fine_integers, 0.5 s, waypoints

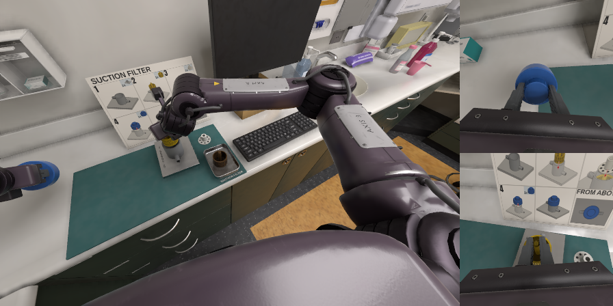R 583 89 164, 68 34 -65, 45 -89 0, 11. L 472 439 183, 63 33 -71, 19 -94 -27, 43. Base. Camera 127 -18 548, 59 -17 -79, -28 -96 0
58266,8913,16440,-26236,-6255,-12022,1057,47226,43885,18326,-26362,-1244,-9887,4271,0,0,0

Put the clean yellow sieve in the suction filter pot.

58273,8904,12203,-26222,-6247,-12022,0,47244,43889,18337,-26359,-1241,-9886,3283,-1,-5,-3
